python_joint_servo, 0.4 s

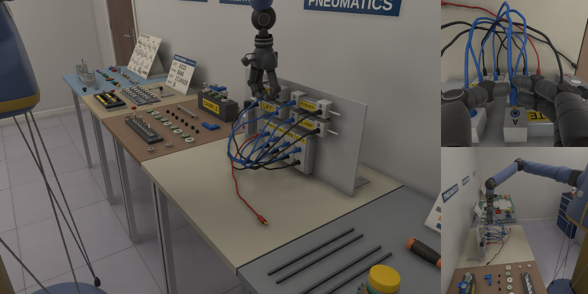R joints 106 43 -120 94 -69 7 58, 827 -346 261, 4 0 -100, 15 99 0, 5, tips 0 -17 159, 15 6 161, -15 14 161. Torso joints 874. Base. Camera 41 -1212 639, 51 74 -43, 82 -58 -3
arm.servo_j([1.842, 0.758, -2.089, 1.647, -1.203, 0.128, 1.018])
arm.gripper.move(0.005)
arm.move_thumb(0.000, -0.017, 0.159)
arm.move_index(0.015, 0.006, 0.161)
arm.move_middle(-0.015, 0.014, 0.161)
torso.move(0.874)
base.move(0.000, 0.000, 0.000)

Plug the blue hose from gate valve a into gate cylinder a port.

arm.servo_j([1.828, 0.745, -2.081, 1.617, -1.191, 0.119, 1.030])
arm.gripper.move(0.000)
arm.move_thumb(0.000, -0.012, 0.157)
arm.move_index(0.015, 0.001, 0.158)
arm.move_middle(-0.015, 0.009, 0.159)
